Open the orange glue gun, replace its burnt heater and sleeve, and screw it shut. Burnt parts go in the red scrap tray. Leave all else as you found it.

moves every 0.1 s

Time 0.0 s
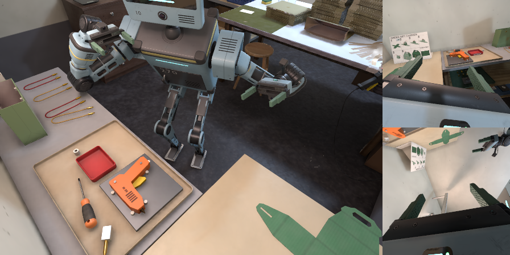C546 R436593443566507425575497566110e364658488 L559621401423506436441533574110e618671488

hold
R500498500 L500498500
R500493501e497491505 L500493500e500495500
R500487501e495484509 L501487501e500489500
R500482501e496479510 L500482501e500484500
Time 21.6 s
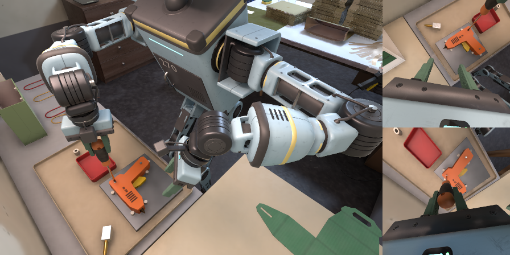C546 R438626349500600500593501538033e408581420 L485630327450587500500500600060e590583332

R500502499500441500500
R500502499500440500500
R501502500500440500500
R501502500500441500500
R501502500500440500500
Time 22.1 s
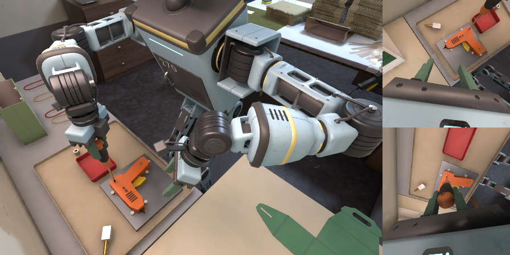C546 R438626349500600499509501600033e408580420 L485630327450587500500500600060e590583332

R501502500500440500500
R501502500500440500500
R501502500500440500500
R501502500500440501500
R501502500500440501500
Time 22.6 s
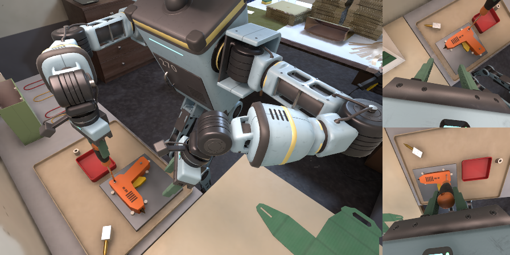C546 R438626349500600500415500553033e408580420 L485630327450587500500500600060e590583332

R501502500500440500500
R501501501500444500500
R501498501500465500500
R500494500500490500500
R500493499500522499500
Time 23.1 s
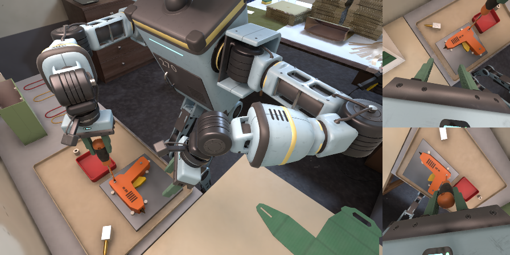C546 R439625349500600500402500483033e408579420 L485630326450587500500500600060e590583332

R500496499501547500500
R500498500501558500500
R500498500500559500500
R499497500500560500500
R499497500500560499500
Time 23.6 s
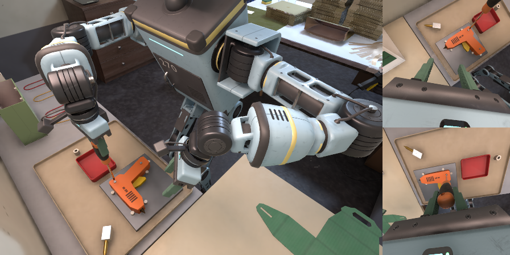C546 R439623349500600500433500574033e409578419 L485630326450587500500500600060e590583332

R499499499500558499500
R499500500500557500500
R499500500500557500500
R499500501500557500500
R499500501500557499500
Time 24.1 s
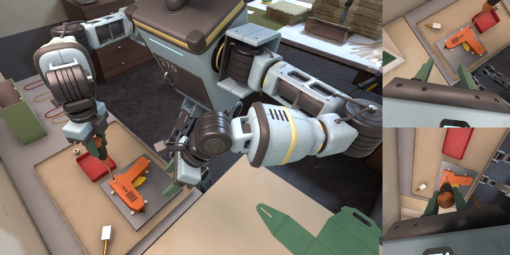C546 R438623349500600500533500594033e409578420 L485630326450587500500500600060e590583332

R500500501500557499500
R500500501501557500500
R500500501501557500500
R500499500500557500500
R500500501500557500500e500504499
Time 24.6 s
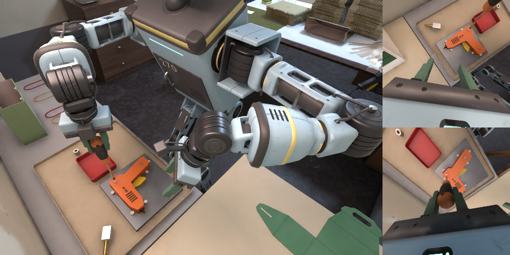C546 R438623349500600500598500517033e408578420 L485630326450587500500500600060e590583332

R500500501500557499500
R501500501500557499500
R501499500501557500500
R501500500501557500500
R501500500500556500500
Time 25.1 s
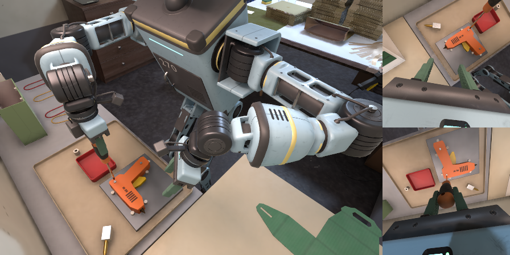C546 R438623350500600500562500422033e408579420 L485630326450587500500500600060e590583332

R501500500500557500500
R500500500500550499500
R500500500500529499500
hold
hold
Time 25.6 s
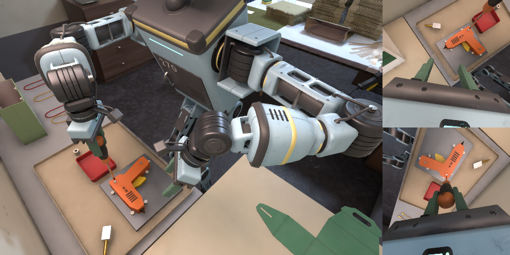C546 R438623350500600500499500400033e408579420 L485630326450587500500500600060e590583332

R500503500
R500507500
R500508500
R499507500500497500500
R499504500500477501500
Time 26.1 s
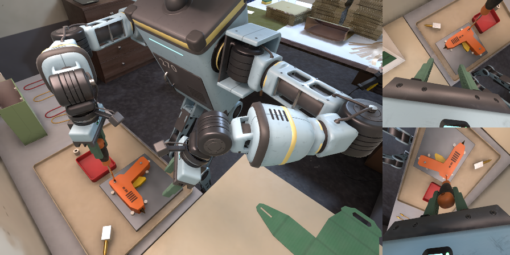C546 R438626349500600500501500400033e408580420 L485630326450587500500500600060e590583332

R500502500500455501500
R500502499500445500500
R499502499500443500500
R500502499500443500500
R500502499499443500500
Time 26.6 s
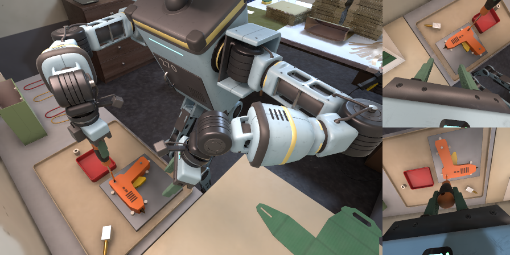C546 R438626349500600500582500443033e408580420 L485630327450587500500500600060e590583332

R500502499499442500500
R500502499499442500500
R501502499500443500500
R501502499500443500500
R501502499500443500500
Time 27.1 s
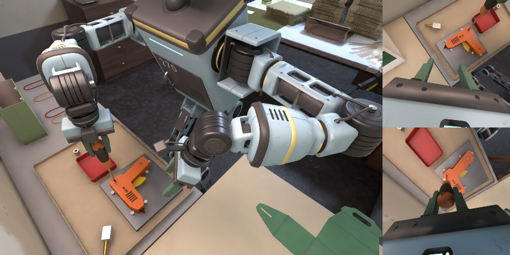C546 R438626349499600500589500545033e409580419 L485630327450587500500500600060e590583332

R501502499500443499500
R502502500500442499500
R502502500499441500500
R502502500500440500500
R501502500500439499500
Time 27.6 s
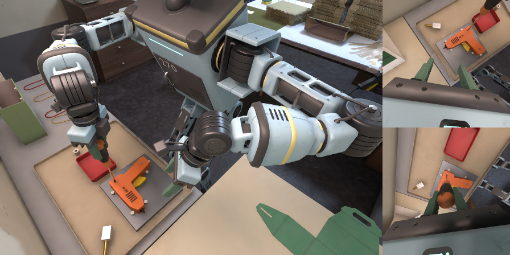C546 R438626349499600500502500600033e409580419 L485630327450587500500500600060e590583332

R501502500500440499500
R502502501500440500500
R502502501500440500500
R501502501500440500500
R501502501501440500500
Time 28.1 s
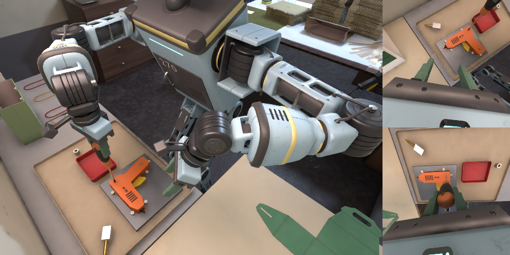C546 R439626349499600499411500546033e408580420 L485630327450587500500500600060e590583332

R501502501501440500500
R500500501501450500500
R500496501501475499500
R500493500501504499500
R501494500500534500500
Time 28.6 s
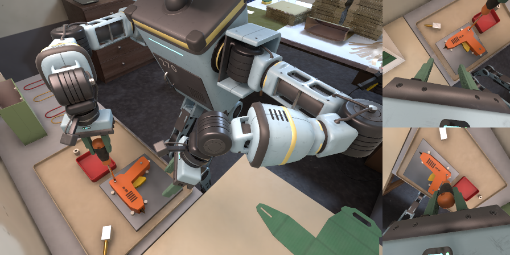C546 R439624349501600500401501487032e408579420 L485630326450587500500500600060e590583332

R501497499500552500500
R500497499500559500500
R499497499500560500500
R500498500500559500500
R500499500500559499500
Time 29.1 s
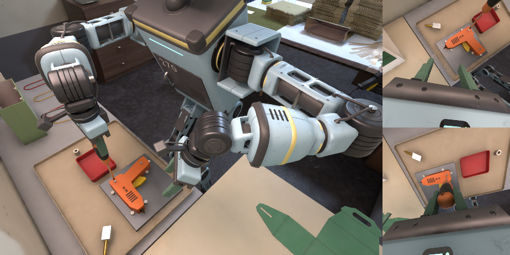C546 R439623349500600500439500579032e409578420 L485630326450587500500500600060e590583332

R500499500500560499500
R499500499500560499500
R499500499501560499500
R499500500501559500500
R499500501500558500500
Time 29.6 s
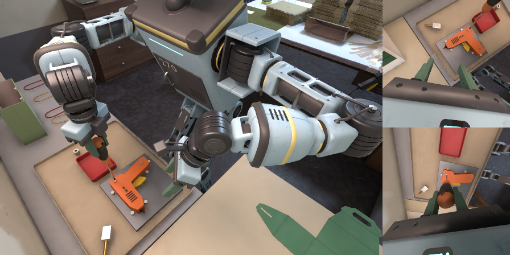C546 R438623349500600500545500589032e409577419 L485630326450587500500500600060e590583332

R500500501500556500500
R499500500500557499500
R500499500500557500500
R500499501500557500500
R500500501500557499500
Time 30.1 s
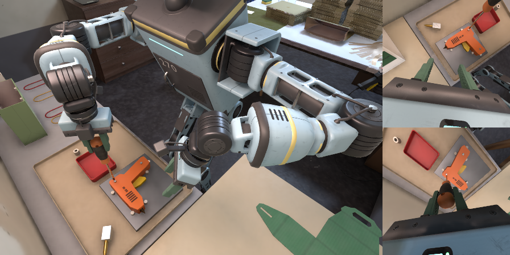C546 R438623349500600500600500505032e409577420 L485630326450587500500500600060e590583332

R500500501500557499500
R500500501501557499500
R500500500501557500500
R500500500501557500500
R501499501500557500500e500503499
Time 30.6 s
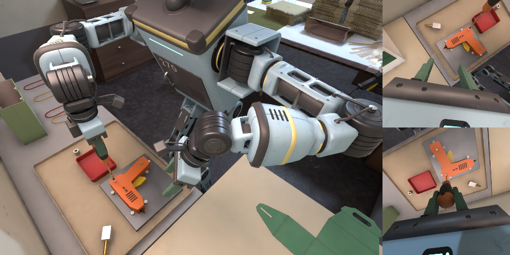C546 R438623349500600500552500415032e408577420 L485630326450587500500500600060e590583332

R500499501500556500500
R500500500500538500500
R500500500500515500500
hold
hold
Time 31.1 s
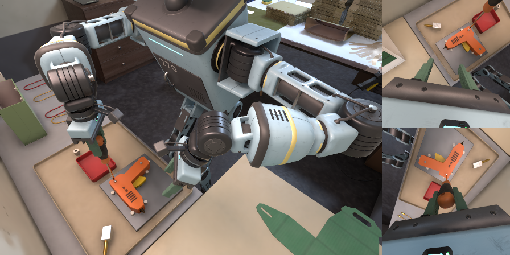C546 R438623349500600500499500400032e408578420 L485630326450587500500500600060e590583332

R500504500
R500508501
R500509501
R500506500500497500500
R500503500500477500500
